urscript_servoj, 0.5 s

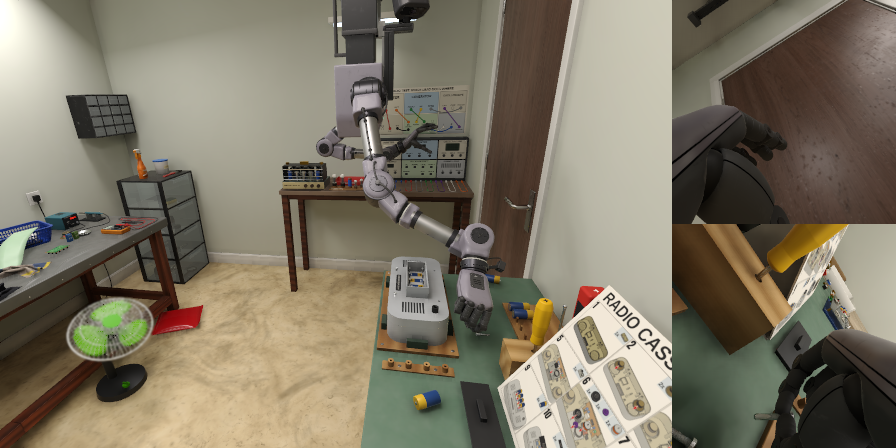R joints 4 38 57 -7 -69 76, 317 -725 51, -28 -12 -95, 11 -99 9, 0, tips 15 39 108, 21 51 109, 5 44 65, -12 43 57, -28 40 52. L joints -52 10 140 10 30 0, 311 270 381, 98 -14 -16, -17 -4 -98, 96, tips 15 12 123, 26 -105 124, 5 -106 125, -16 -106 122, -40 -102 103. Torso joints 587. Base. Camera 132 -1438 590, -17 92 -35, 99 16 -4
servoj([0.0721, 0.6651, 1.0004, -0.1264, -1.2093, 1.3249]) # right
rq_move(255) # right
set_thumb([0.015, 0.039, 0.108]) # right
set_index([0.021, 0.051, 0.109]) # right
set_middle([0.005, 0.044, 0.065]) # right
set_ring([-0.012, 0.043, 0.057]) # right
set_little([-0.028, 0.040, 0.052]) # right
servoj([-0.9067, 0.1735, 2.4439, 0.1739, 0.5213, 0.0006]) # left
rq_move(0) # left
set_thumb([0.015, 0.012, 0.123]) # left
set_index([0.026, -0.105, 0.124]) # left
set_middle([0.005, -0.106, 0.125]) # left
set_ring([-0.016, -0.106, 0.122]) # left
set_little([-0.040, -0.102, 0.103]) # left
set_torso([0.587])
set_base([0.000, 0.000, 0.0000])

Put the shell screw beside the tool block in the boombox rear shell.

servoj([0.0875, 0.6006, 1.0768, -0.3940, -1.5275, 1.1334]) # right
set_thumb([0.016, 0.042, 0.107]) # right
set_index([0.021, 0.048, 0.108]) # right
set_little([-0.027, 0.039, 0.052]) # right
servoj([-0.9075, 0.1747, 2.4441, 0.1747, 0.5218, -0.0005]) # left
set_base([0.000, 0.000, -0.0001])
